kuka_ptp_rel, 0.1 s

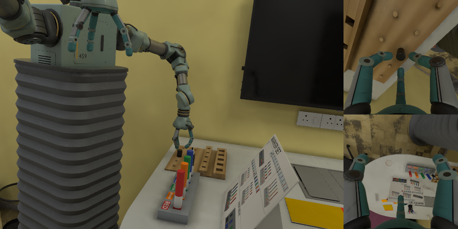R joints 113 52 -80 119 -114 135 112, 377 -241 517, 0 0 -100, 0 100 0, 142, tips 0 -82 147, 71 41 147, -71 41 147. L joints 62 78 -113 112 -136 55 -61, 279 444 69, 1 0 -100, -7 -100 0, 42, tips 0 29 146, 25 -15 147, -25 -14 146. Torso joints 488. Base. Camera 957 -818 534, -50 84 -21, 85 52 9

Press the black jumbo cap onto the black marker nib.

L: PTP_REL {A1 -1.31, A2 -1.16, A3 -0.01, A4 -1.56, A5 -0.18, A6 -1.50, A7 0.94}
L: GRIP(42.0)
